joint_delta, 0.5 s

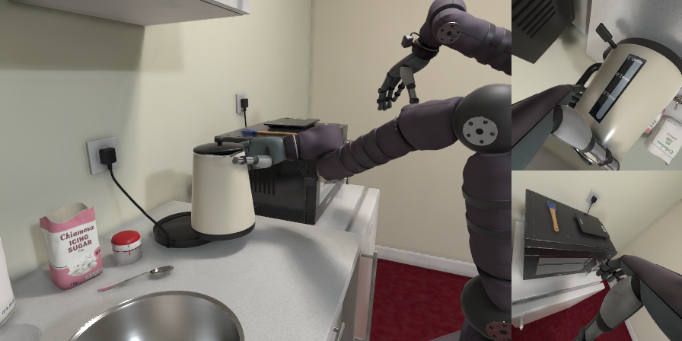R joints -43 26 26 61 -53 95 55, 483 83 309, 0 0 -100, 100 0 0, 114, tips 15 -24 137, 21 109 141, 4 109 141, -13 110 136, -28 111 118. L joints 43 -8 27 122 -114 60 11, 452 594 202, -25 97 4, -91 -24 34, 114, tips 15 13 141, 23 -133 129, 3 -124 137, -11 -121 130, -32 -136 97. Torso joints 329. Camera -271 767 391, 91 -31 -27, -33 -95 -1

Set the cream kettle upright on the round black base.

R501498500503501499501500 L526598450355383342504498t495473505i500519508m499512503r496507502l500500500
